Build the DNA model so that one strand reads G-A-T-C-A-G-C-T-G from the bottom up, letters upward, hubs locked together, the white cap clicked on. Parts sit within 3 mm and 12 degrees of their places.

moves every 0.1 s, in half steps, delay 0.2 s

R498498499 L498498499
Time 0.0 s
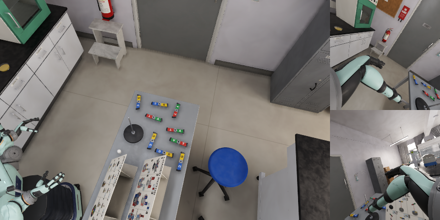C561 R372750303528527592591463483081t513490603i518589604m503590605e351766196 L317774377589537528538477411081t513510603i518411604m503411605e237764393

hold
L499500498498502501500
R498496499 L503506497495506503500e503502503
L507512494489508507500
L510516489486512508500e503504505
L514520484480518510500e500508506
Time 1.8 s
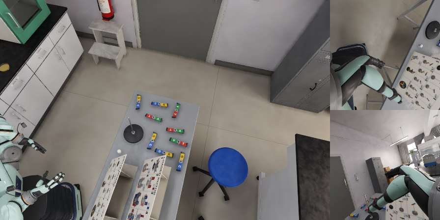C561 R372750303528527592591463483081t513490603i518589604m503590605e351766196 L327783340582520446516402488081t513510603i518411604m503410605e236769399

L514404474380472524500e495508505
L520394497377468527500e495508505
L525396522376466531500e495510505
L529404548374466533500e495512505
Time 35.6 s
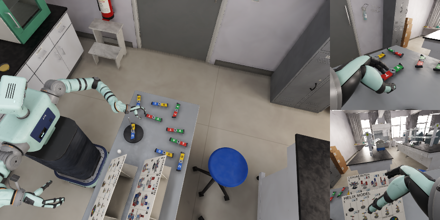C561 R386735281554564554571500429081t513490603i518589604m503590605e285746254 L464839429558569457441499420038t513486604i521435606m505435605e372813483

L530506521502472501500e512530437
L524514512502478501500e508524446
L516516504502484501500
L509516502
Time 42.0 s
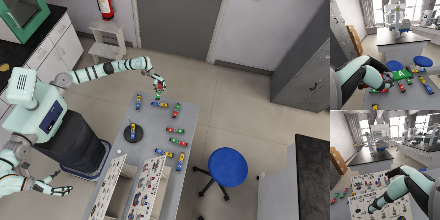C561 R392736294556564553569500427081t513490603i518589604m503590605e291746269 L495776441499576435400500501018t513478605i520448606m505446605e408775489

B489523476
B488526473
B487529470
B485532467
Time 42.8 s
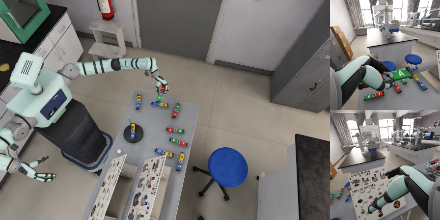C561 R371735309564564542555500416081t513490603i518589604m503590605e268746299 L498776436488576436402500519018t513478605i520448606m505446605e419775496

B480546454
B480548451
B479550449
B478553447
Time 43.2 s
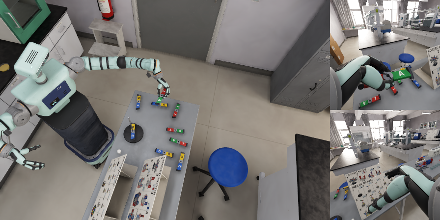C561 R356736322569564533543500410081t513490603i518589604m503590605e253746326 L499776430479576438405500532018t513478605i520448606m505446605e429775502

B477555445
B476556443
B476558442
Lt502488497m500505499 B475560440
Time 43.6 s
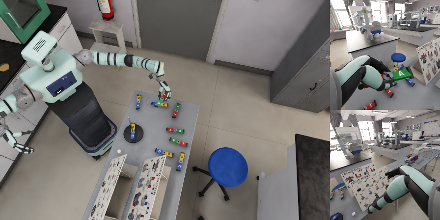C561 R341735341574564521527500404081t513490603i518589604m503590605e240746361 L500776424469576443412500547018t513478605i520448606m505446605e442775506

B475562438
B474564436
B474564435
B473565434
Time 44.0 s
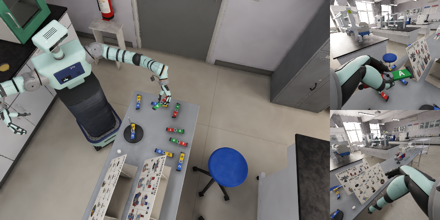C561 R327736365577564507509500400081t513490603i518589604m503590605e232746403 L499776417459576449422500563018t514478604i520448606m506446606e457775508

B473567433
B473568432
B472569431
B472569431
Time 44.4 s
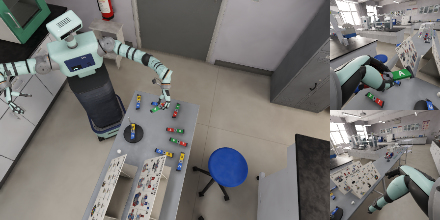C561 R317735394576564491488500401081t513490603i518589604m503590605e232746450 L496776410450576459437500577018t514478604i520448606m506446606e474775507

B472569431
B472570430
B472570430
B472570430
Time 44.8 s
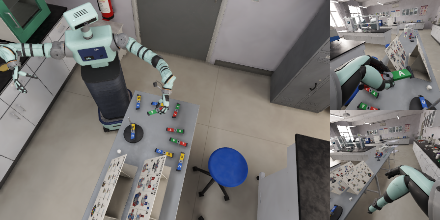C561 R315735426573564475468500405081t513490603i518589604m503590605e243746499 L493776403442576471455500589018t514478604i520448606m506446606e491775503

B472570430
B472569430
B472569430
B473569431
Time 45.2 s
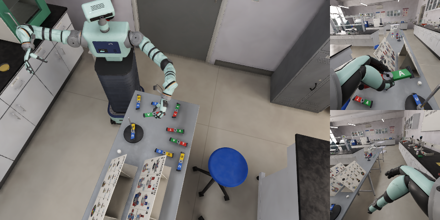C561 R319735461564564458446500416081t513490603i518589604m503590605e271746555 L486776396437576485477500597018t514478604i520448606m506446606e511775492

B473568432
B473567434
B473566434
B474565435
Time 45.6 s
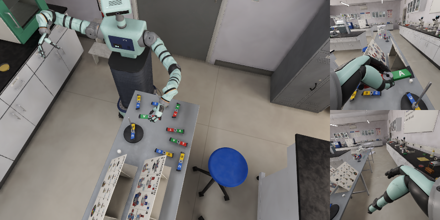C561 R328735487556564447431500428081t513490603i518589604m503590605e294746583 L481776392435576497496500600018t514478604i520448606m506446606e521775484

B474563437
B475561438
B475560439
B476559441
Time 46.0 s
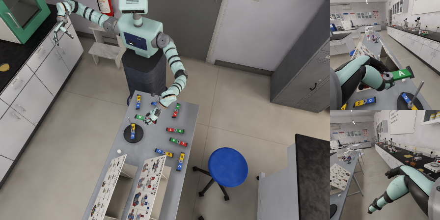C561 R346735515542564436417500445081t513490603i518589604m503590605e338746620 L473776389436576512518500598018t514478604i520448606m506446606e533775467

B477557443
B477555445
B478553447
B479550449
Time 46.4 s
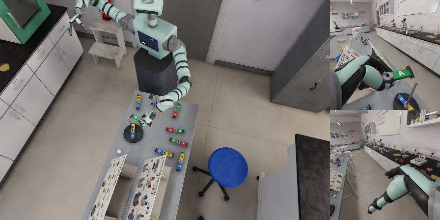C561 R361735532532564430409500458081t513490603i518589604m503590605e365746635 L468776387439576522533500594018t514478604i520448606m506446606e539775457

B479548451
B480546454
B482543456
B483541459
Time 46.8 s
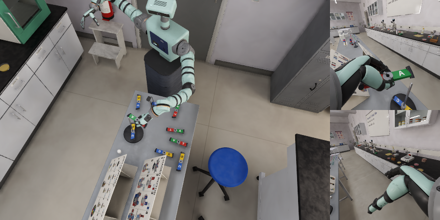C561 R379735546521564426404500473081t513490603i518589604m503590605e400746647 L462776387443576531547500588018t514478604i520448606m506446606e543775445

B483538462
B484535464
B486533466
B487530470
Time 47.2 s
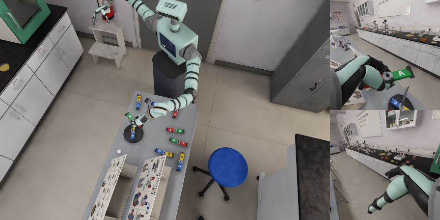C561 R395735555511564424401500485081t513490603i518589604m503590605e429746653 L457776387447576538558500582018t514478604i520448606m506446606e545775434

B488526473
B490524476
B491521479
B492518482
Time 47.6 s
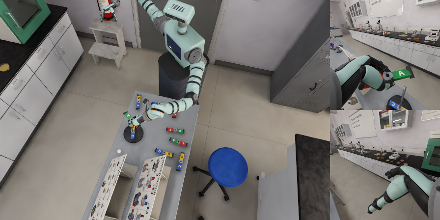C561 R407735561504564424400500494081t513490603i518589604m503590605e451746656 L454776388451576543565500576018t514478604i520448606m506446606e545775426

B493514485
B494511488
B496509491
B498506494
